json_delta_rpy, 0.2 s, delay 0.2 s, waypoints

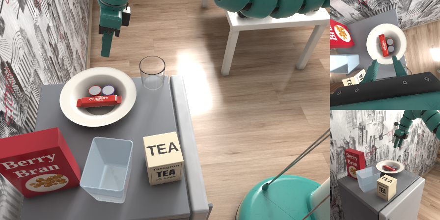R 750 -293 1088, 26 7 -96, -2 -100 -7, 41. Camera 665 309 1625, -7 -58 -81, -99 11 0

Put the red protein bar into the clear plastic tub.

{"arm": {"position": {"x": -1.4, "y": 1.0, "z": -15.3}, "rotation": {"roll": 0.1, "pitch": -1.9, "yaw": -0.6}}}
